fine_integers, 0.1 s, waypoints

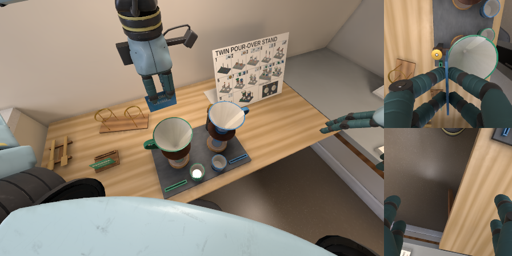R 362 -379 1021, 0 0 -100, 63 78 0, 112, tips 19 -66 131, 19 66 132, -19 66 132, -19 -66 131. L 344 138 1109, 0 1 -100, -83 -56 0, 0, tips 18 6 131, 19 -8 131, -19 -7 131, -19 7 131. Base. Head 12 57. Camera 121 13 1341, 53 11 -84, 20 -98 0
36241,-37855,102106,10520,29567,30,11170,1876,-6644,13064,1857,6595,13155,-1857,6608,13150,-1857,-6584,13090,34402,13821,110949,-27684,14657,123,0,1849,568,13087,1857,-836,13071,-1857,-713,13119,-1857,691,13093,0,0,0,2021,10014

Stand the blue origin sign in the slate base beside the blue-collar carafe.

36235,-37831,102113,10669,29573,-97,11120,1877,-6648,13061,1857,6516,13165,-1857,6528,13162,-1857,-6591,13083,33583,1713,112199,-27953,14375,83,0,1848,-341,12649,1857,415,12440,-1857,629,12518,-1857,-572,12456,10,10,-5,2035,9972
